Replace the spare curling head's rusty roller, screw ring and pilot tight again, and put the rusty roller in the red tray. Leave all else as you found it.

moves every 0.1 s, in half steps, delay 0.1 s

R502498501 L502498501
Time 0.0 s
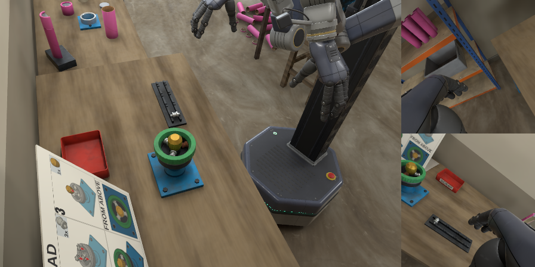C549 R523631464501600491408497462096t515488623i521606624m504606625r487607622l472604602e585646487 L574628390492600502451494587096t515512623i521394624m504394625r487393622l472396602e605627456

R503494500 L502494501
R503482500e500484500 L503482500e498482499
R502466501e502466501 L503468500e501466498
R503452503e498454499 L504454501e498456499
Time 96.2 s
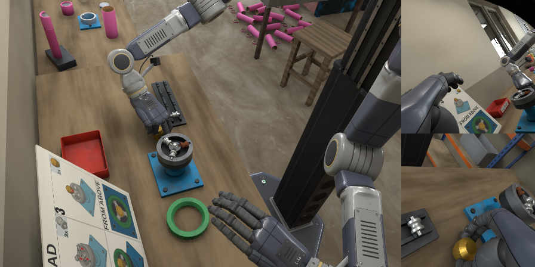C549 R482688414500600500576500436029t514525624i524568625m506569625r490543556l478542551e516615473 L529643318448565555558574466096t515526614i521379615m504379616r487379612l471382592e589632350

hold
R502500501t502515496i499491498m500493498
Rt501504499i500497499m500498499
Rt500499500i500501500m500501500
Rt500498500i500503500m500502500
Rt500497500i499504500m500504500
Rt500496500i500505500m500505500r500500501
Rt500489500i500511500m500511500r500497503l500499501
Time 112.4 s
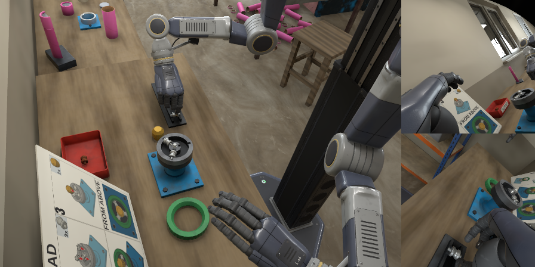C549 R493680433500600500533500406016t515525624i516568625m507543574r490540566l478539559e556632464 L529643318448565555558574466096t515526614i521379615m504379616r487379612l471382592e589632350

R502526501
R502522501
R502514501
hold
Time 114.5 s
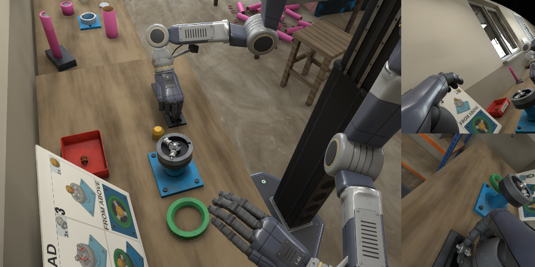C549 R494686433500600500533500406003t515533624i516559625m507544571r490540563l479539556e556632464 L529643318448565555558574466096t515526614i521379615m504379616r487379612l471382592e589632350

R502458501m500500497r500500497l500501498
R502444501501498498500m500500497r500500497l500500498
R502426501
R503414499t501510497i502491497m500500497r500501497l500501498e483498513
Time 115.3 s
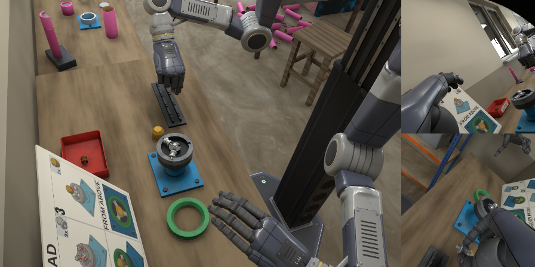C549 R494657429500600500534500406003t515533624i516558625m507544564r491541557l479541552e551632466 L529643318448565555558574466096t515526614i521379615m504379616r487379612l471382592e589632350

R518488403t501509497i501491497m500501499r499501499
R519494401t501510497i501490497r500501499
R519496401t501512496i502489496
R519498401t501513496i502487495r500502499
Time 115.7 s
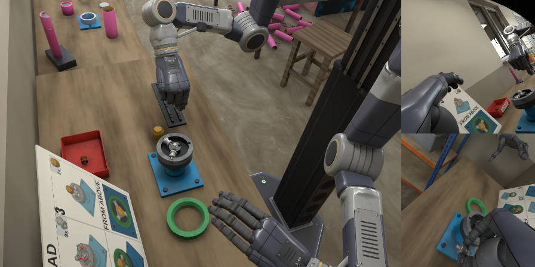C549 R498655407501600501534501406003t515533624i516559625m507545563r490542556l478542551e548631465 L529643318448565555558574466096t515526614i521379615m504379616r487379612l471382592e589632350

R519498401
R516504415t502513496
R512518439
R507528466
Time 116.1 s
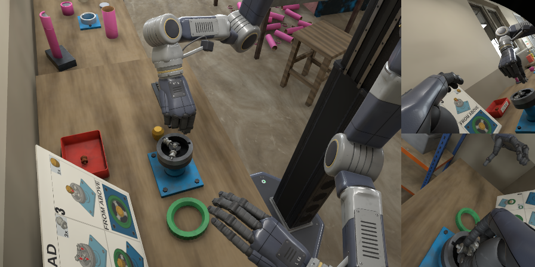C549 R501656388501600501534501406003t515533624i516558625m507545563r490543556l478542551e540630462 L529643318448565555558574466096t515526614i521379615m504379616r487379612l471382592e589632350

R504534489
R502528501t501511497i502490497
R501514503t501507498i501494498
Rt501505499i501495499r500499501
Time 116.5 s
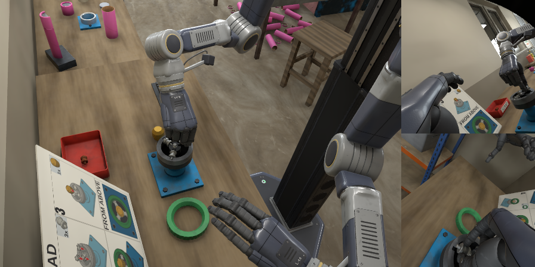C549 R502662385501600500534500406003t515533624i516558625m507545563r490543556l478542551e541630461 L529643318448565555558574466096t515526614i521379615m504379616r487379612l471382592e589632350

Rm500500501l500499501
Rr500499502
Rm500499502
hold
R501498504
hold
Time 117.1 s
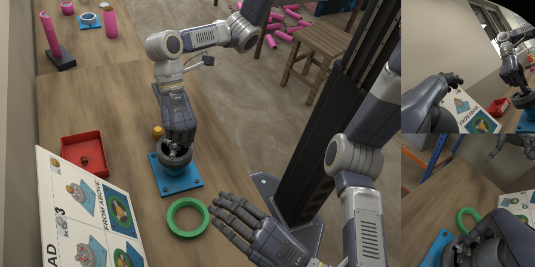C549 R502662385500600500534500406004t516533624i516559626m507544565r490542558l478541552e541630461 L529643318448565555558574466096t515526614i521379615m504379616r487379612l471382592e589632350

hold
hold
R500502500499504502500
R501504498499508504500
R501506498499506504500
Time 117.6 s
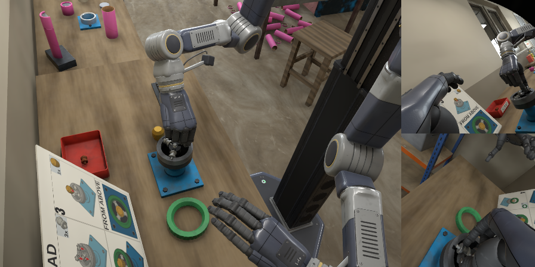C549 R502662385500600500533500406004t516533624i516559626m507544565r490542558l478541552e541630461 L529643318448565555558574466096t515526614i521379615m504379616r487379612l471382592e589632350

R502508501
R501508503
R501506503
R501506503
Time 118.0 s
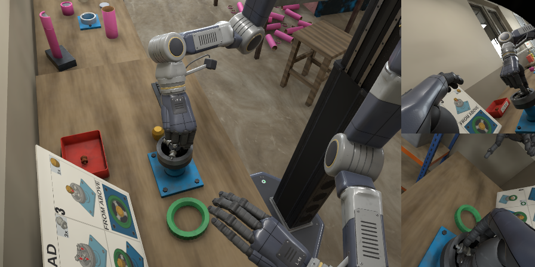C549 R501664384498600500531500405004t516533624i516559626m507544565r490542558l478541552e543630461 L529643318448565555558574466096t515526614i521379615m504379616r487379612l471382592e589632350

R502506501
R502506501
R501506503t500507498
hold
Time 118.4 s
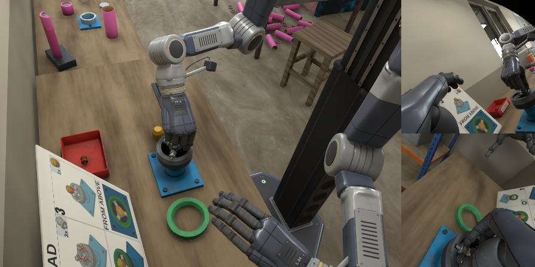C549 R501665384498600499531500405004t516533624i516559625m507544565r490542558l478541552e544630461 L529643318448565555558574466096t515526614i521379615m504379616r487379612l471382592e589632350

Rt501506498
hold
R502500501
Rt501504499i500496499
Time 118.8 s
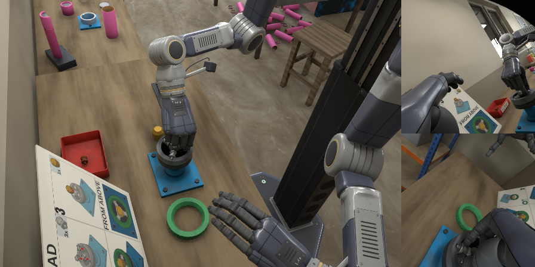C549 R501666384498600500531500405003t515533624i516559626m507544565r490542558l478541552e544631461 L529643318448565555558574466096t515526614i521379615m504379616r487379612l471382592e589632350

Rt500502500i500499500
Rt500499500i500501500
Rt500498500i500502500
Rt500497500i500504500
R501500503t500495500i499505500
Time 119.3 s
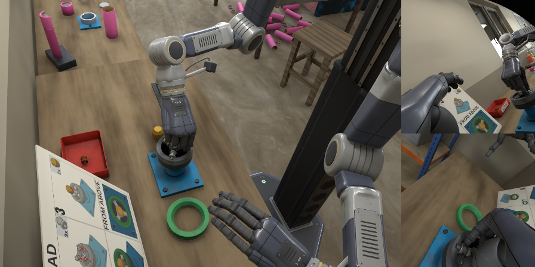C549 R501666384498600500531500405005t515532624i516559625m507544565r490542558l478541552e544631461 L529643318448565555558574466096t515526614i521379615m504379616r487379612l471382592e589632350

Rt500493500i499509500m500500502r500498503l500499503
Rt500492500i499510500r500499505l501499504
Rt501492501i499509500m499499507r500499504l500499503
Rt501492501i499509500
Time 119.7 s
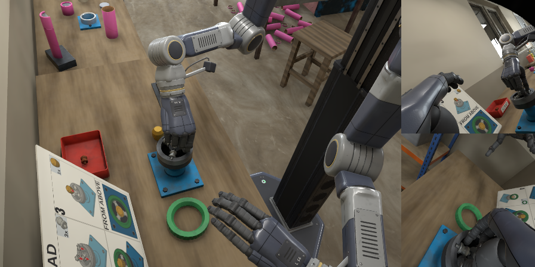C549 R501666384498600499531500405010t514529623i516564624m507544567r490541561l478540555e544630461 L528643318448565555558574466096t515526614i521379615m504379616r487379612l471382592e589632350

R504498501t501491501i499509501r500500502l500500502
R504492501t501494501m500501503r500499504l501499504
R504482501t501502501i500500501r500500503
R504470501t502508499i501494499m500501499r500500499l501500500
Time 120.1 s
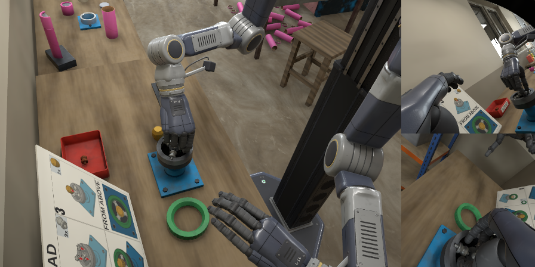C549 R501665384498600500530500405013t514527623i515567624m506543573r490540565l478539558e543630461 L528643318448565555558574466096t515526614i521379615m504379616r487379612l471382592e589632350

R504462501t502514497i502487497m500500497r500500497l501500497
R501462503r500500497
R499464502t500493502i499506502m500500502r500500502l500500502
R499478502m500500502r500500502
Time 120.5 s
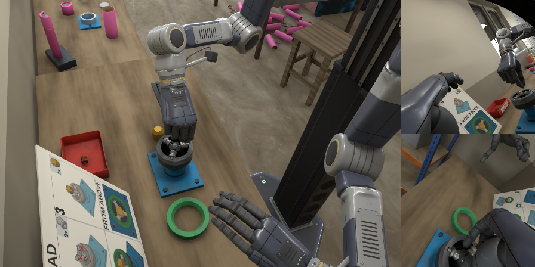C549 R501657384498600500531500405000t516539621i517556622m506543570r490540562l479539556e541630461 L529643318448565555558574466096t515526614i521379615m504379616r487379612l471382592e589632350

Rt499489503m500500502
Rm500500502r500500502
hold
Rr500500501
hold
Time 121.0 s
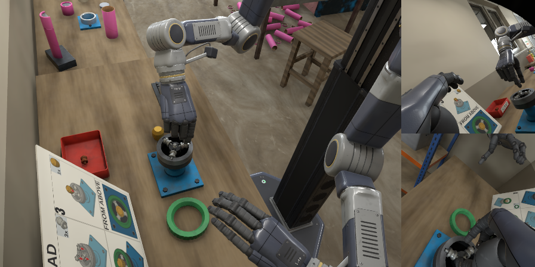C549 R501656384498600499531500405014t515526625i515567625m506543574r490540566l479539560e540630461 L529643318448565555558574466096t515526614i521379615m504379616r487379612l471382592e589632350

Rt500498500i500502501
Rt500491501i500511502m499499509
Rt500480502i502522502m498512533
Rt500469500i506530499m497541548
Rt500473498i507523498m500555540
Rt500481497i506515497m502546519
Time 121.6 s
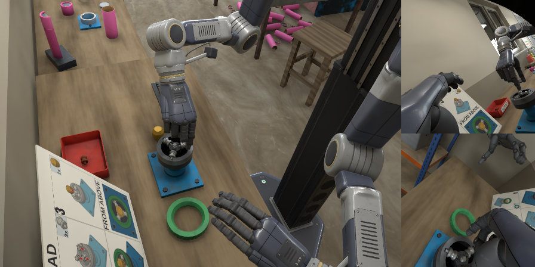C549 R501656384498600500531500405048t515508627i517588628m505553606r490540566l479539560e540630461 L529643318448565555558574466096t515526614i521379615m504379616r487379612l471382592e589632350

Rt500490497i504508498m502524503
Ri502505499m501514500
hold
Ri500501500
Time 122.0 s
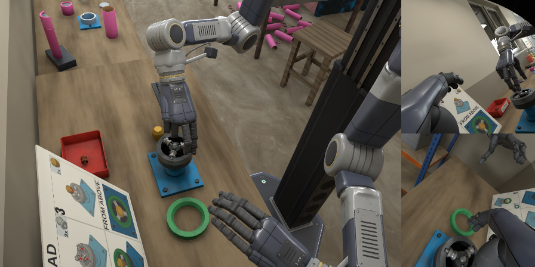C549 R501656384498600499531500405096t515489623i524605625m506601626r490540566l479539560e540630461 L529643318448565555558574466096t515526614i521379615m504379616r487379612l471382592e589632350

Rt500499500
hold
R496498511500494500500t500514502i500491501m500492500
R484498528500486500500t500517501i500486501m500488499e480492510
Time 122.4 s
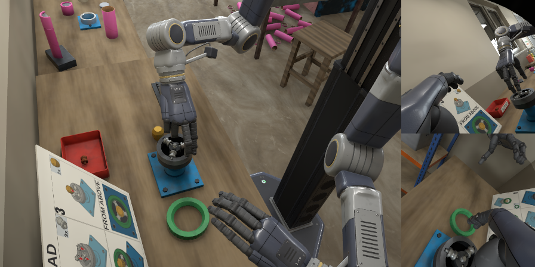C549 R501656384498600499531500405096t515487623i524606624m506606626r490540566l479539560e540630461 L529643318448565555558574466096t515526614i521379615m504379616r487379612l471382592e589632350

R471500549500476500500t500513501i500486501
R459502566500464500500t500510500i500489500m500489500
R450502580501458498500t500510500i500489500m500488500
R445500587503454499500t500505500i500490500m500488501
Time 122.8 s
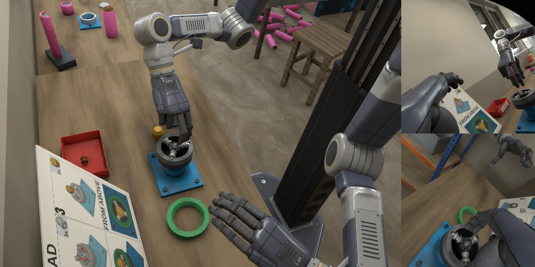C549 R495656394498600499547500412073t515504625i524590626m506594625r490540566l479539560e535627463 L529643318448565555558574466096t515526614i521379615m504379616r487379612l471382592e589632350

R449512582503456499500t500504500i500496500m500495500
R457532570501462498500t500503500i500498500m500495500
R471552549501472498500t500504500i500499500m500499500
R488568523t500501500m500497500
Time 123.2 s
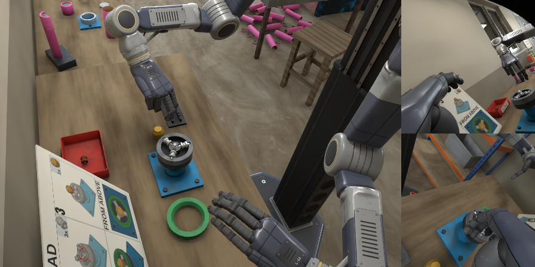C549 R484659411500600500572500431057t515511625i524581626m506583625r490540566l479539560e524622467 L528643318448565555558574466096t515526614i521379615m504379616r487379612l471382592e589632350

R497568508t500502500i500498500
R501554503t500508499i500495499m500495499r500500498l500500498
R502534501t500501500i500500499m501500500r499500500l501500500
Rt500499500i500501500m500501500r500500501l501500500
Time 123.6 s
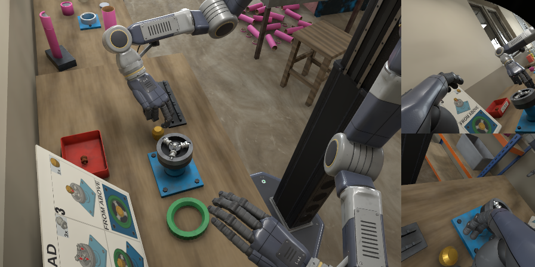C549 R482673414501600500576500435050t515514625i524579626m506580625r490540566l479539559e524622466 L529643318448565555558574466096t515526614i521379615m504379616r487379612l471382592e589632350

R502502501r500500501l500500501
hold
hold
R500514500t500501500i500499500m500499500
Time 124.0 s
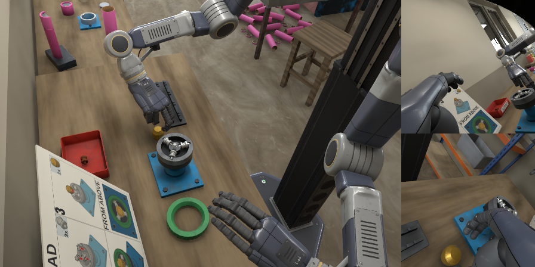C549 R482675414500600500576500435052t515514625i524580625m506581625r490540566l479539560e524622466 L529643318448565555558574466096t515526614i521379615m504379616r487379612l471382592e589632350

R500532500499500502500
R500542500
R502544501
R501538503
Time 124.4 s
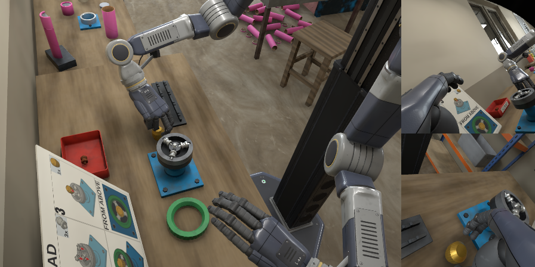C549 R482682414500600500576500435050t515515625i524579625m506580625r490540566l479539560e524622465 L529643318448565555558574466096t515526614i521379615m504379616r487379612l471382592e589632350

R501532503
R502518501
hold
hold
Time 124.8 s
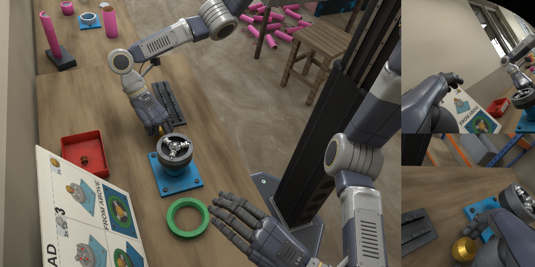C549 R482688414500600500576500435050t515515625i524579625m506580625r490540566l479539560e523622464 L529643318448565555558574466096t515526614i521379615m504379616r487379612l471382592e589632350

hold
Rt500504500i500496500m500496500
Rt500512500i500488500m500488500
Ri500488500m500488500
Rt500501500i500498500m500498500
Rt501511497i499495498m500496498r500500499l500500499
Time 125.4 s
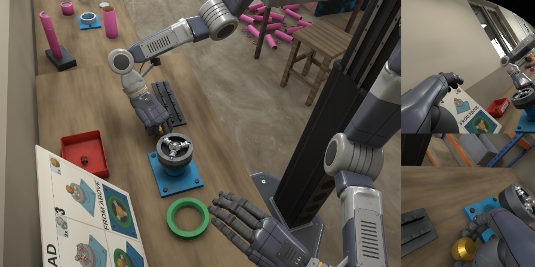C549 R482688414500600500576500435032t515523625i524570626m506570625r490540566l479539560e524622464 L529643318448565555558574466096t515526614i521379615m504379616r487379612l471382592e589632350

Rt502525492i498488497m500490496r500500497l501500497
Rt504539485i498479494m500481493
Rr500500497
R502496501t504536485i497480493m499482493r500500497l501500497
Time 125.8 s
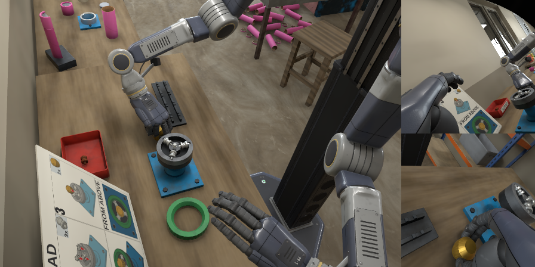C549 R482688414500600500576500435028t515526624i524569625m506569625r490540563l479539557e524622464 L528643318448565555558574466096t515526614i521379615m504379616r487379612l471382592e589632350

R501478503500498500500t504535486i497481494m499483493
R501456503500496500500t504532488i497483495m499485494r500500497
R500432500500490500500t503528490i498484496m500487495r500500497l500500498
R503414499500484500500t503525492i498487497m500488496l500500498e478486508
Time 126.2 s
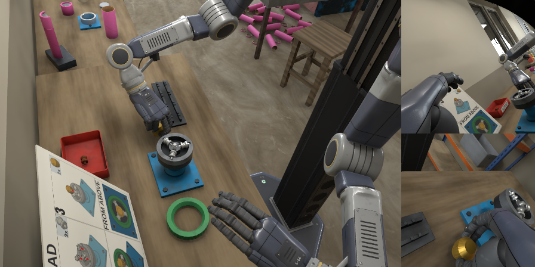C549 R482682414500600500578500437028t515526624i524569625m506568625r490540560l479539555e524622465 L528643318448565555558574466096t515526614i521379615m504379616r487379612l471382592e589632350

R504404493500472500500t503522493m500490496r500501497
R510402482500460500500t502520494i498489497m500491497l500501498
R520414458501442498500t502518495m500492497e443460470
R532430437501424498500t502517495i498490497r499501499e423438459
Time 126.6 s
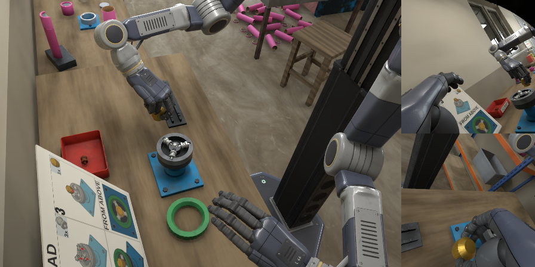C549 R483662411499600500591500458029t515525624i524569626m506569625r491541557l479540552e518618465 L529643318448565555558574466096t515526614i521379615m504379616r487379612l471382592e589632350

R539452420500414500500t502518495l500501499e418420443
R543470411500414500500t502520494i498489497m500491497r499502499e426410418
R543486411500416500500t502524493i498487497m500489497e448414396
R538494420500418500500t502526492i498486496m500488496l500501500e480432384
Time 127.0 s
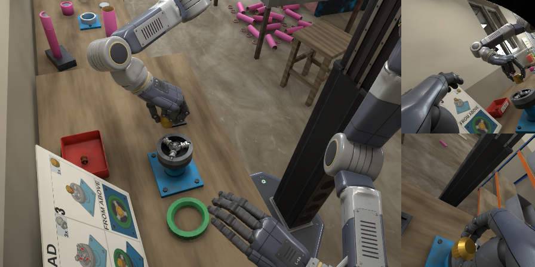C549 R491653393500600500598500521029t516525624i524569625m506569625r490542556l478541551e502603453 L528643318448566555558574466096t515526614i521379615m504379616r487379612l471382592e589632350

R526504448500422500500e503458402
R515512475498432499500t502525492e510476432
R506514496498448499500e505480461
R501510503500464500500t502524493m499489496e499480477
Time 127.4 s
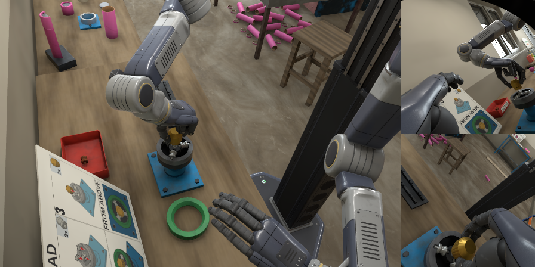C549 R496655382500600500573500569028t515525624i524569625m506569625r490543556l478542551e501592432 L529643318448565555558574466096t515526614i521379615m504379616r487379612l471382592e589632350

R499504504500482500500e498488487
R501500503498494499500
Rt503523493i498487497m500490496
R501498503500500500500
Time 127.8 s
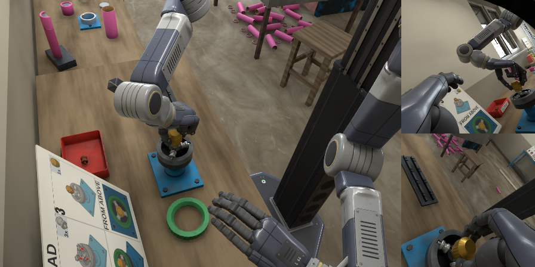C549 R496656382500600500563500577028t515525624i524569625m506568625r490543556l478542551e500590430 L529643318448565555558574466096t515526614i521379615m504379616r487379612l471382592e589632350

Rt502522494i498488497
hold
Rt502521494m500491497
R501502503t502520494
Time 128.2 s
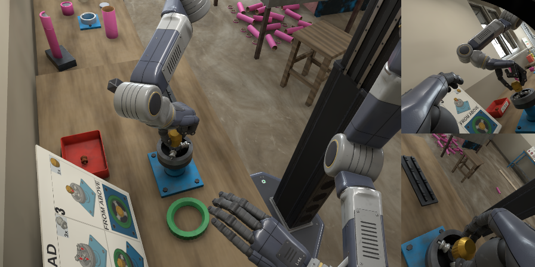C549 R496657382500600500563500577029t515525624i524569626m506568625r490543556l478542551e501590430 L529643318448565555558574466096t515526614i521379615m504379616r487379612l471382592e589632350

R503508503i498489497
R503512503
R501510503
R501504503
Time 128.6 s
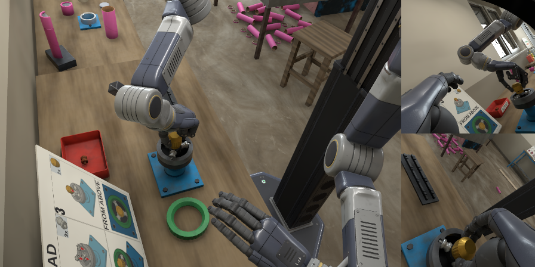C549 R496659382500600500563500577029t516525624i524569626m506568625r490543556l478542551e501591429 L529643318448565555558574466096t515526614i521379615m504379616r487379612l471382592e589632350

Rt501521494i499488497
Rt501522493i499487496m500490496
hold
R501500503500504500500
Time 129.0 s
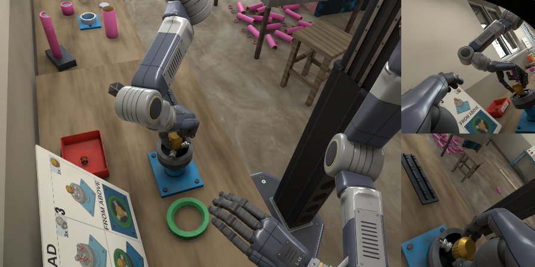C549 R496659382500600500563500577028t515525624i524569625m506568625r490543556l478542551e501591429 L529643318448565555558574466096t515526614i521379615m504379616r487379612l471382592e589632350

R501498504499522502500
R501498504499544502500t502524492i498487496m500489496
R501498504500572500500t503525492i497487496
R503498503500594500500t504525492m500488496e494526561
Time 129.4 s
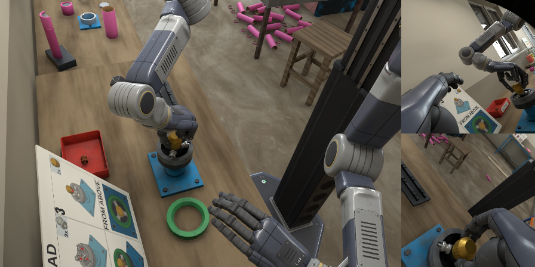C549 R496659382499600500580500560028t514525624i525569625m506569625r490543556l478542551e501592431 L529643318448565555558574466096t515526614i521379615m504379616r487379612l471382592e589632350

R503498503498604499500i498486496
R503498503498606499500
R503498503500606500500e519548595
R503498503500606500500
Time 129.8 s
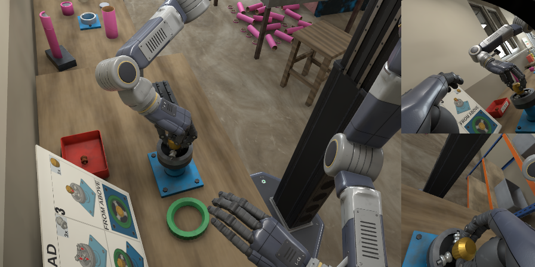C549 R496659383500600500599500487028t514525624i525568625m506568625r490543556l478542551e501600447 L528643318448565555558574466096t515526614i521379615m504379616r487379612l471382592e589632350

R503498503500606500500
R503498503500606500500t505524493i497487497m500489496e564560580
R503498503500606500500
R504500501500606500500
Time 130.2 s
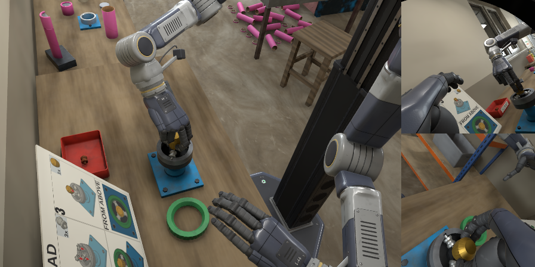C549 R496659383500600500560500420028t514525624i524569625m506569625r490543556l478542551e511612467 L529643318448565555558574466096t515526614i521379615m504379616r487379612l471382592e589632350

R504500501499606502500t504523493i498487496m499490496
R504498501499606502500
R504498499500606500500t504521494i498488497
R503498499502604501500
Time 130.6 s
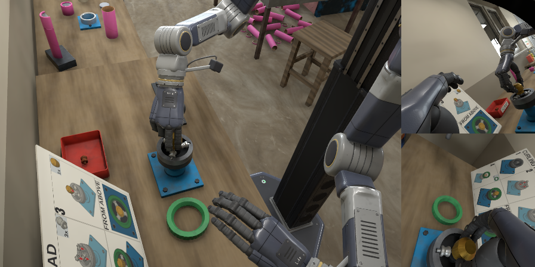C549 R496659383501600500484500401028t515525624i524569625m505568625r490543556l478542551e533625474 L529643318448565555558574466096t515526614i521379615m504379616r487379612l471382592e589632350

R503498499501602503500t504522494
R502498501501598503500t503523493
R504500501502596501500
R504500501502596501500e447492476
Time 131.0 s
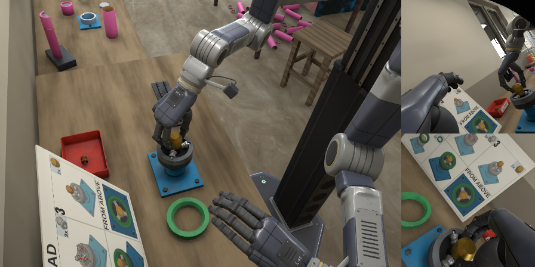C549 R496659383501600499420500440029t516525624i524569626m505568625r490543556l478542551e551631466 L529643318448565555558574466096t515526614i521379615m504379616r487379612l471382592e589632350

R502500501504598501500
R502500501504602501500
R500498500501606503500
R500498500501608503500
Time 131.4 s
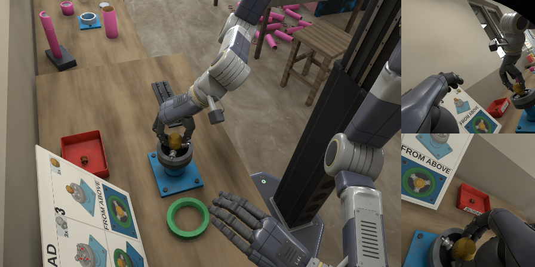C549 R496659383501600499401501510028t515525624i524569626m505568624r490543556l478542551e538629458 L529643318448566555558574466096t515526614i521379615m504379616r487379612l471382592e589632350

R502498501504586501500
R502498501504550499500
R501498503502528501500
R500494500500522500500e504494474
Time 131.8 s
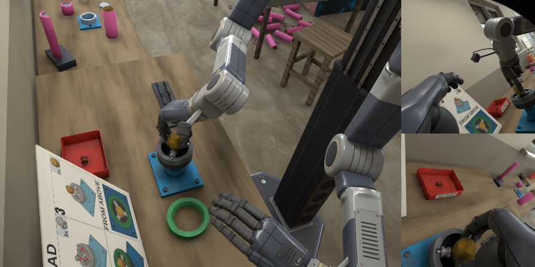C549 R496659383500600500420500560028t515525624i523568626m505568624r490543556l478542551e531624443 L529643318448565555558574466096t515526614i521379615m504379616r487379612l471382592e589632350

R500496500500522500500e537506466
R500496500502522501500e556510460
R500496500502522501500e552506458
R499498502502522501500e544500462
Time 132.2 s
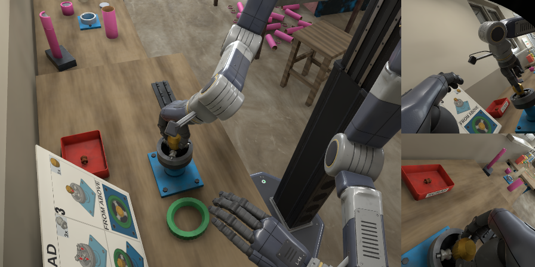C549 R496659383500600499431501573028t514525624i523568626m505568624r490543556l478542551e537625436 L529643318448565555558574466096t515526614i521379615m504379616r487379612l471382592e589632350

R499496502502520501500e537496464
R499496502502524501500t504523493m501491497e534492461
R499496502499534502500e539484448
R499498502499544502500e541474436
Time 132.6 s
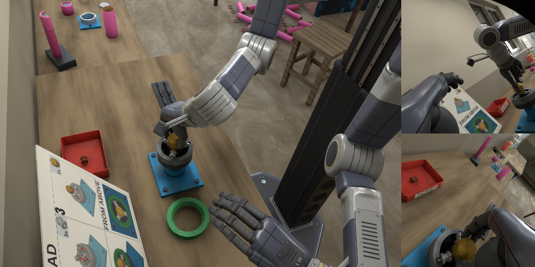C549 R496659383500600500446500584029t514524624i523568625m506568625r490543556l478542551e546625428 L529643318448565555558574466096t515526614i521379615m504379616r487379612l471382592e589632350

R502498501500534500500e527476450
hold
R501498503502502501500
hold
